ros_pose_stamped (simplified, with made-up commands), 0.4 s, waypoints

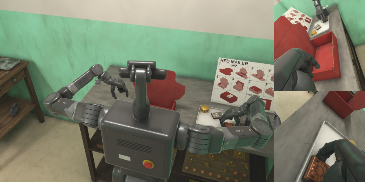R 504 -374 858, 1 0 -100, 3 100 0, 52, tips 15 12 124, 24 79 125, 7 80 125, -10 40 61, -21 40 55. L 418 276 994, -2 -19 -98, -34 92 -18, 36, tips 15 -11 125, 15 -82 125, 6 -43 74, -10 -40 66, -21 -39 59. Base. Camera -693 -244 1944, 75 28 -60, 33 -94 -3
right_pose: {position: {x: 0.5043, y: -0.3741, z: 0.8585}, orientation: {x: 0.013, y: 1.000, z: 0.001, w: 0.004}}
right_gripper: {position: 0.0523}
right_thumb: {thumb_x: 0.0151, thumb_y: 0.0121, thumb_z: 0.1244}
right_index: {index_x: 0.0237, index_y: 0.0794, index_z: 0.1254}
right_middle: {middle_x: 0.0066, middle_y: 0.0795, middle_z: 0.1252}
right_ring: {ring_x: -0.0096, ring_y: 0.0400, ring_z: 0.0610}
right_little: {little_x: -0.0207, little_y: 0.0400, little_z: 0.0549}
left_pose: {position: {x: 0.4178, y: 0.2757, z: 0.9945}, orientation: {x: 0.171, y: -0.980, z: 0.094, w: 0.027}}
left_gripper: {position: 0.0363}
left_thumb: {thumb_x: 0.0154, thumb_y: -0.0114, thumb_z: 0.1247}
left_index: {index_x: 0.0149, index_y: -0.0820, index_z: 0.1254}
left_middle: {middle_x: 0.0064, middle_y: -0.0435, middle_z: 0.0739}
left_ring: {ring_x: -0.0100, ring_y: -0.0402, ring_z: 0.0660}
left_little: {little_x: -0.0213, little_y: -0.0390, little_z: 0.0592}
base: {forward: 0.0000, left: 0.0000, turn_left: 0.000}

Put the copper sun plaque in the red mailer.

right_pose: {position: {x: 0.5043, y: -0.3741, z: 0.8725}, orientation: {x: 0.013, y: 1.000, z: 0.000, w: -0.001}}
right_gripper: {position: 0.0378}
right_thumb: {thumb_x: 0.0162, thumb_y: 0.0391, thumb_z: 0.1194}
right_index: {index_x: 0.0225, index_y: 0.0649, index_z: 0.1236}
right_middle: {middle_x: 0.0062, middle_y: 0.0660, middle_z: 0.1223}
right_ring: {ring_x: -0.0096, ring_y: 0.0400, ring_z: 0.0580}
right_little: {little_x: -0.0210, little_y: 0.0408, little_z: 0.0519}
left_pose: {position: {x: 0.4182, y: 0.2751, z: 0.9942}, orientation: {x: 0.171, y: -0.980, z: 0.094, w: 0.027}}
left_gripper: {position: 0.0360}
left_thumb: {thumb_x: 0.0154, thumb_y: -0.0115, thumb_z: 0.1248}
left_index: {index_x: 0.0148, index_y: -0.0821, index_z: 0.1254}
left_middle: {middle_x: 0.0064, middle_y: -0.0438, middle_z: 0.0734}
left_ring: {ring_x: -0.0101, ring_y: -0.0404, ring_z: 0.0662}
left_little: {little_x: -0.0210, little_y: -0.0396, little_z: 0.0585}
base: {forward: -0.0001, left: 0.0001, turn_left: 0.000}
